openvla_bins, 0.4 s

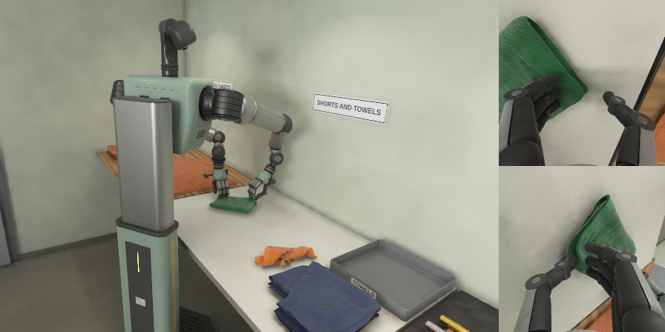R 30 161 1732, -50 87 0, -72 -41 -56, 11, tips 0 -16 144, 23 13 146, 0 13 145, -23 13 146. L -169 152 1793, -1 97 26, -55 -22 80, 67, tips 0 43 145, 23 -42 147, 0 -41 146, -23 -42 147. Base. Camera 722, 5 -95 -30

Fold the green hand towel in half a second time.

135 128 130 126 127 130 69 128 122 129 128 134 128 128 134 129 128 134 128 128 128 128 128 128 128 136 128 128 128 128 128 128 128 128 128 128 128 128 128 128 128
